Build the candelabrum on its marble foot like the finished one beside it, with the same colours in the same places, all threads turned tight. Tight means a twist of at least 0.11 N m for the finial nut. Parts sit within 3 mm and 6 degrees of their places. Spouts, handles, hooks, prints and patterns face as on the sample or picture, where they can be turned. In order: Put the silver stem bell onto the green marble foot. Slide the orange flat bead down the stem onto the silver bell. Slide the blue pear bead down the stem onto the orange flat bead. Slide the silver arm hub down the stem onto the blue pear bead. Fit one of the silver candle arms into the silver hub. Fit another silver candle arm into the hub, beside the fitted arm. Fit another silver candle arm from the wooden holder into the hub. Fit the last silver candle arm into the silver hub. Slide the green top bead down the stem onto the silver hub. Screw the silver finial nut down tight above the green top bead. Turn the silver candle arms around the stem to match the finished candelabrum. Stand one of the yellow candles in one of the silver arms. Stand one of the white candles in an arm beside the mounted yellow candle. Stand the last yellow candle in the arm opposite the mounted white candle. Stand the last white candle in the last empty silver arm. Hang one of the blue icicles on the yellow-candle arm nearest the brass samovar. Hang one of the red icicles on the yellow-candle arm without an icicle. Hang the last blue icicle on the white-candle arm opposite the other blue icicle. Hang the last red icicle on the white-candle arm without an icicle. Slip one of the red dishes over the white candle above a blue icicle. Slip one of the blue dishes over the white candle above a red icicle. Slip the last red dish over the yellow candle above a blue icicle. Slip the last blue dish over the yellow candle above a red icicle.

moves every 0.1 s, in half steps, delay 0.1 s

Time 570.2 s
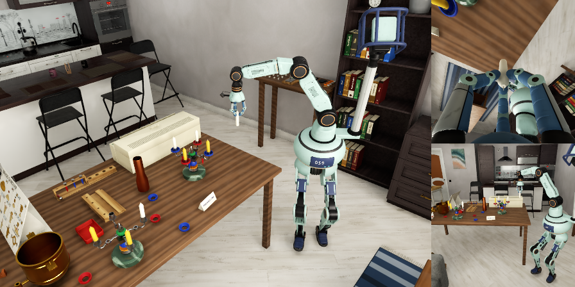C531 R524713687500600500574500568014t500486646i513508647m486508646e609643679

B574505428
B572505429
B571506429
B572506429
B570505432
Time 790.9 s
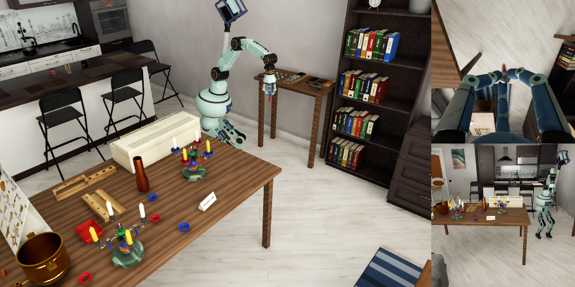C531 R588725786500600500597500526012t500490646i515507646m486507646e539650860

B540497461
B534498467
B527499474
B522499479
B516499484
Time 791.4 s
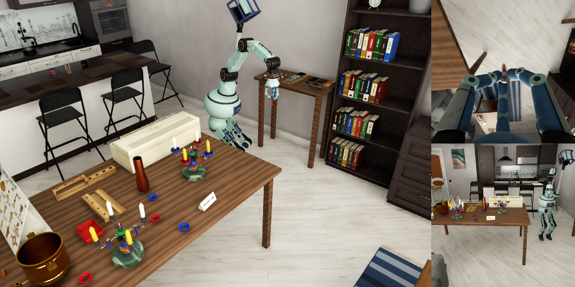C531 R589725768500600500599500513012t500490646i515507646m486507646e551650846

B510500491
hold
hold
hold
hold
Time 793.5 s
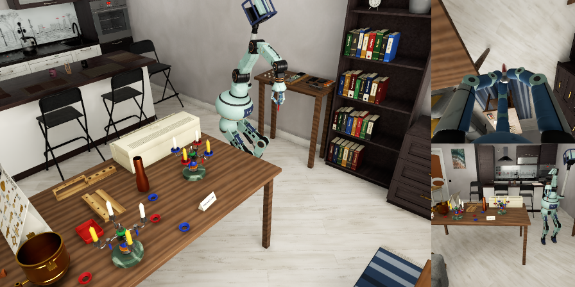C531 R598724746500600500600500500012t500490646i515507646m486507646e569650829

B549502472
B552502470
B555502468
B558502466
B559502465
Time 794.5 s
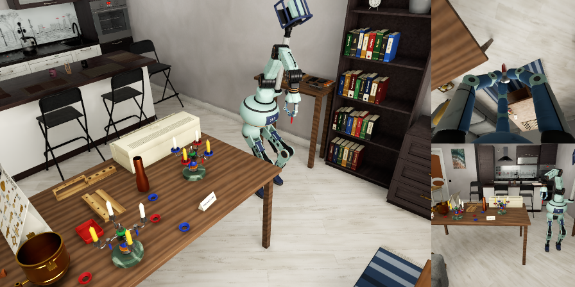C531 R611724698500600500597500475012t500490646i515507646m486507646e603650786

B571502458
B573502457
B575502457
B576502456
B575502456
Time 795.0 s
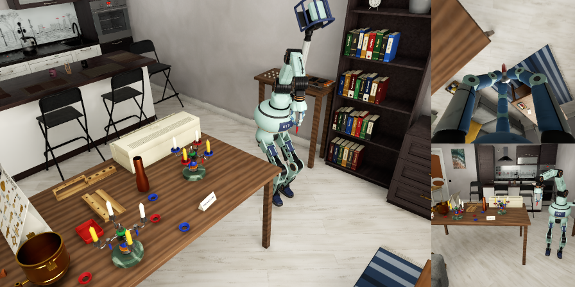C531 R612724666500600500592500460012t500490646i515507646m486507646e619650755

B575502456
B576502455
B576501455
B576502456
B576502456
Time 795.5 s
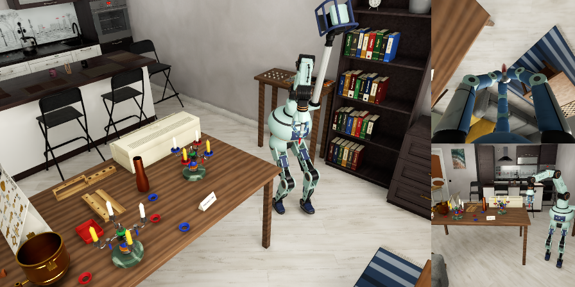C531 R608724633500600500583500445012t500490646i515507646m486507646e629650720

B574502457
B572502458
B571502458
B570502459
B568502460
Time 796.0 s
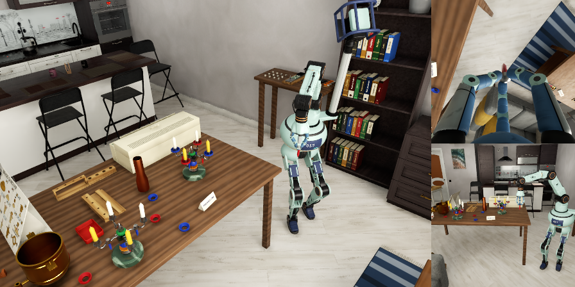C531 R599724602500600500573500432012t500490646i515507646m486507646e634650684

B567502461
B564502462
Rt501510495m517493490 B562502464
B559502466
B557502467
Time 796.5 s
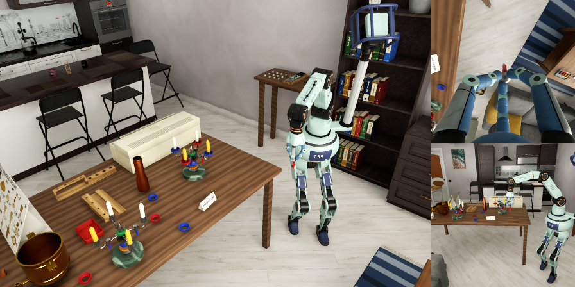C531 R586724575500600500562500421012t500489646i515507646m486507646e633650646

B553502468
B550502470
B547502472
B544502475
B542502476
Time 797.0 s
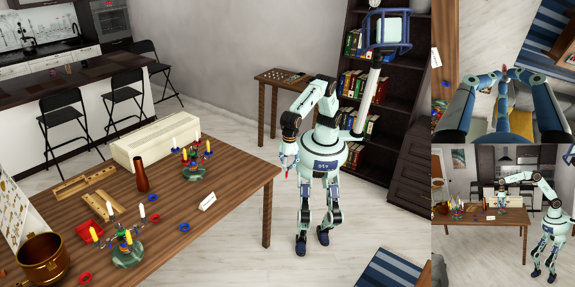C531 R575725558500600500554500416012t500489646i515507646m486507646e629650627

B538502478
B534502480
B529501483
B526501485
B522501487
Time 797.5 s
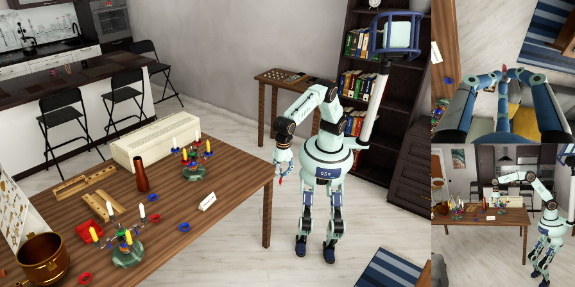C531 R565725546500600500547500412012t500489646i515507646m486507646e625650610

B518501489
B514501492
B509501495
B505500497
hold
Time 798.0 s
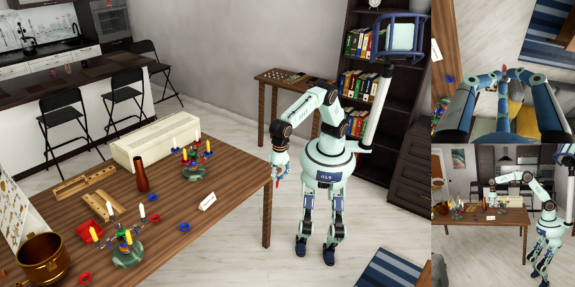C531 R561725541500600500544500410012t500489646i515507646m486507646e622650602

Rt501510495m516492491
hold
hold
hold
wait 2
B503499498
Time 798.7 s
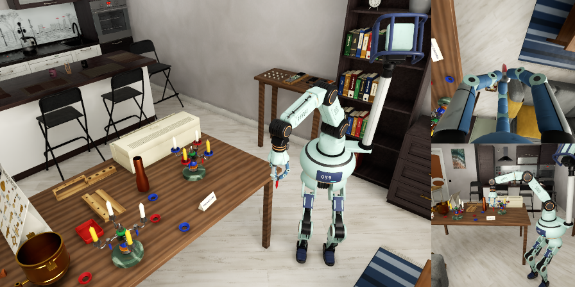C531 R561725541500600500544500410012t500489646i515507646m486507646e622650602

B508499495
B513498493
B518497490
B523495487
B527495485
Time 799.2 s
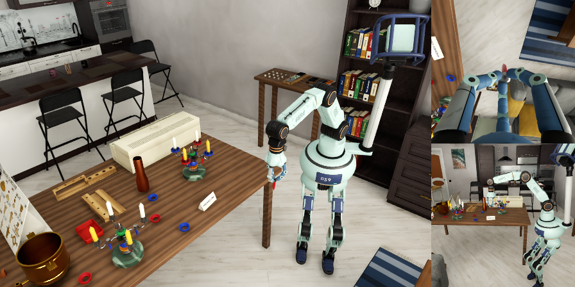C531 R555724537500600500541500409012t500489646i515507646m486507646e618650596

B531494482
B536493480
B540492478
B544491475
B547490472
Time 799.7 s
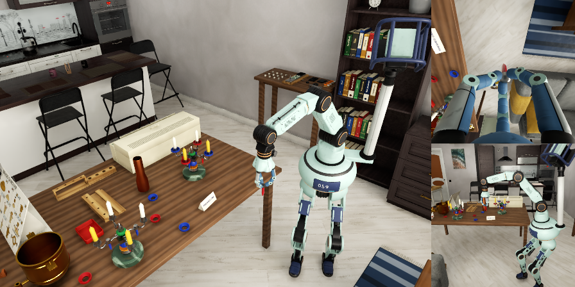C531 R541724528500600500535500406012t500489646i515507646m486507646e609650584

B551490471
B554489470
B557488467
B561487465
B564487464
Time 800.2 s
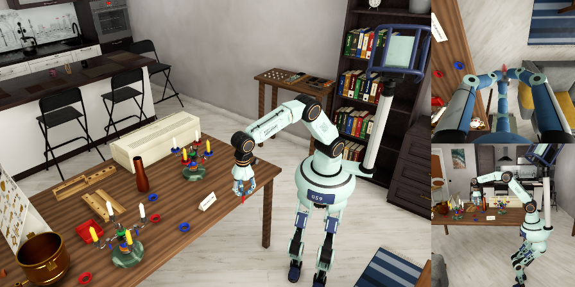C531 R516724516500600500524500403012t500489646i515507646m486507646e591650564

B565487463
B567486461
B568485461
B570485460
B572484459
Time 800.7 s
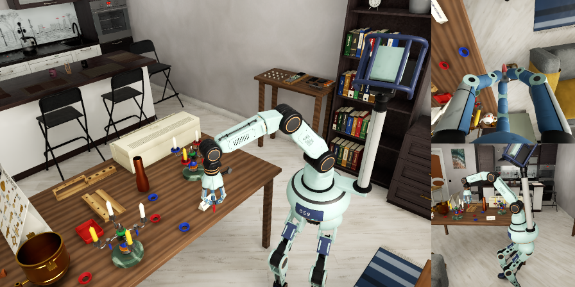C531 R484724504500600500510500400012t500489646i515507646m486507646e565650541

B573484458
B573484458
B573484458
B575484458
B574485458
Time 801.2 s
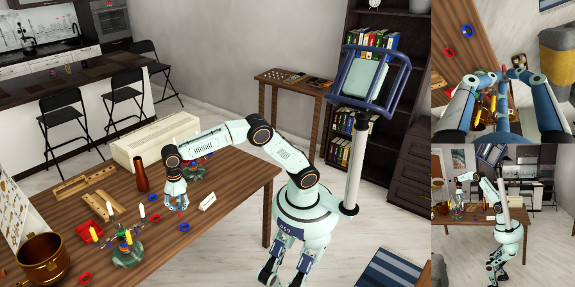C531 R447724497500600500494500400012t500489646i515507646m486507646e533650521

B572485459
B571484459
B570485460
B569485461
B567486462
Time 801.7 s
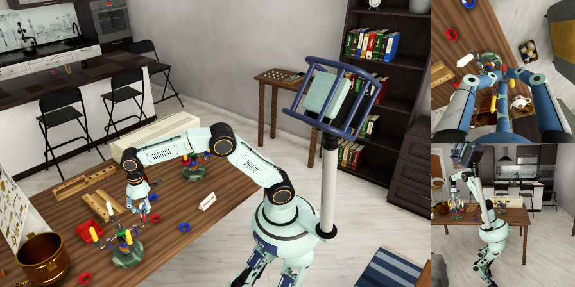C531 R409725495500600500478500402012t500489646i515507646m486507646e498650505

B565486462
B562487464
B560487466
B557488468
B554489469
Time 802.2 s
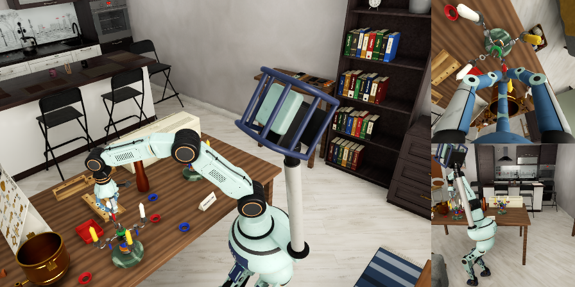C531 R377725499500600500465500406012t500489646i515507646m486507646e465650497

B551490471
B547491473
B543492476
B539492477
B535493480
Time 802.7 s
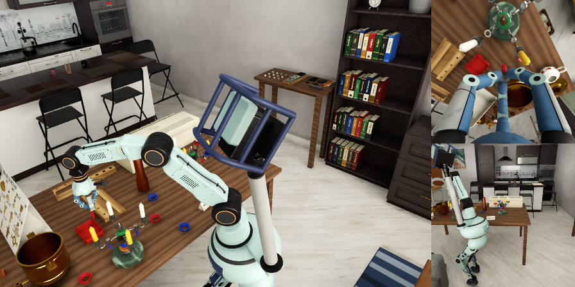C531 R353725505500600500456500410012t500489646i515507646m486507646e440650493

B531494483
B526495485
B522496487
B517497490
B512498494
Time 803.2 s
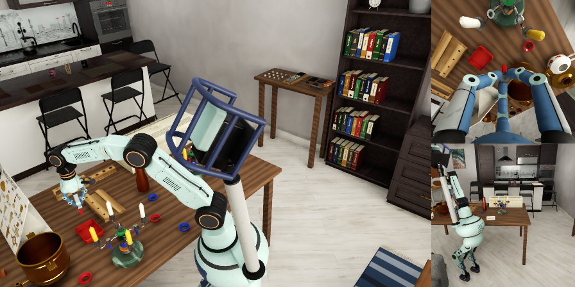C531 R339725509500600500451500413012t500489646i515507646m486507646e424650492

Rt501510495m515491492 B507499496
hold
hold
hold
hold
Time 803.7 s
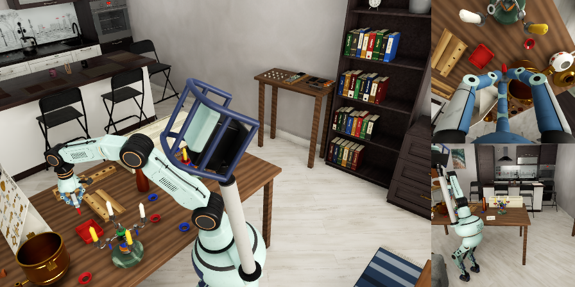C531 R337724510500600500450500414012t500489646i514507646m486507646e421650492

hold
R519508504500492500500
R544516510500484500500
R570522517500474500500t501510495i483492491m516492491
R588528522500466500500t501510495
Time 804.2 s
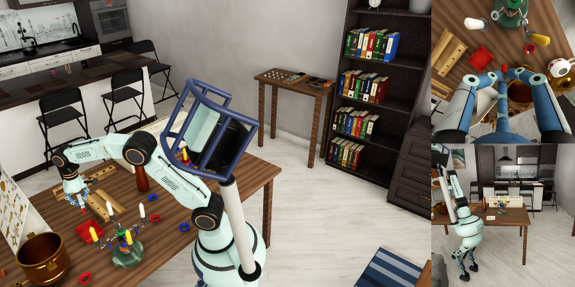C531 R343727511500600500457500410012t500489646i514507646m486507646e425647492

R596534524502462499500t501510495
R593540523502462499500t501510495
R574554519501464497500
R554566513501468497500
R529560508501476497500
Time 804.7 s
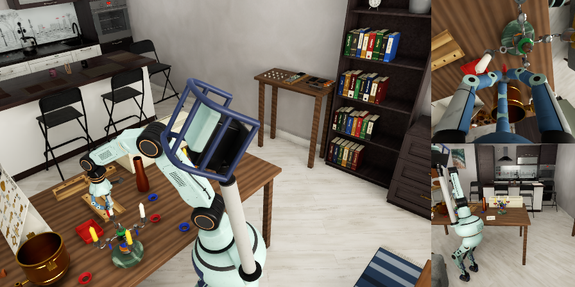C531 R366739517500600500490500401012t500489646i514507646m486507646e439638491

R511542502500484500500
R503522501500492500500
R500506500
hold
hold
R499516503500498500500
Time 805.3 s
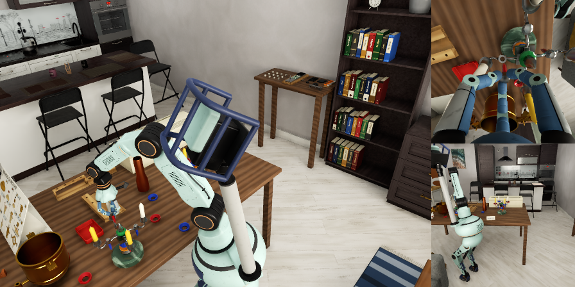C531 R369747518500600500500500400012t500489646i514507646m486507646e437639492

R502530506
R502534506
R500532504t501510495i484491491m517493491
R499534503
R500538500
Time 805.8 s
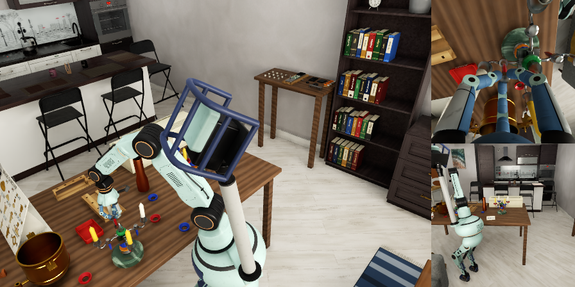C531 R369754519500600500501500400012t500489646i514507646m486507646e434641493

R500544500
R498548501
R498540501
R497526502
R498512501
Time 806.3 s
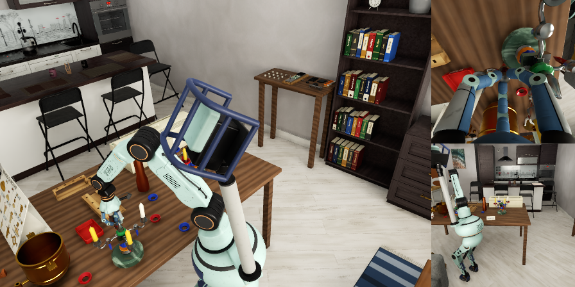C531 R369765519500600500501500400012t500489646i515507646m486507646e428645495

hold
hold
Rt501505498i491496496m508496496
Rt500501500i499500500m501500500
Rt500498500i502501500m498501500
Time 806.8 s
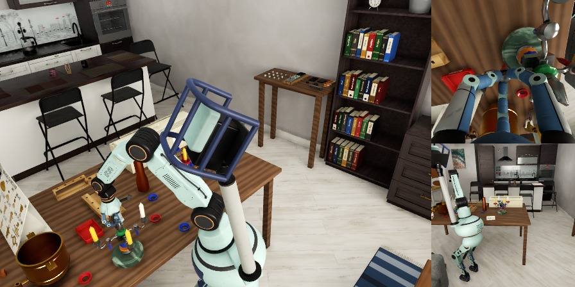C531 R369767520500600500501500400013t500489646i515507646m486507646e427646495

Rt500496500i503502500m497502500
Rt500491499i504503499m495503499
Rt500492500i504503500m496503500
Ri500501500m499501500
hold
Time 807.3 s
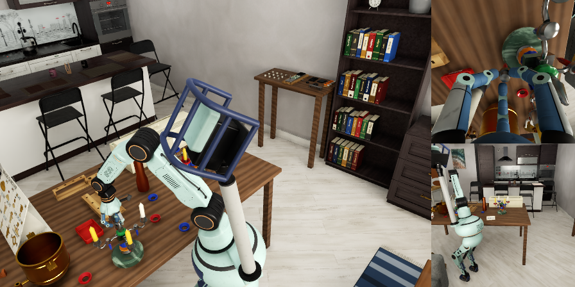C531 R368766520500600500501500400026t500481646i519510646m481510646e427646495

hold
hold
R500478500
R500452500
R501424502
R501404502t500493500i506504500m494504500
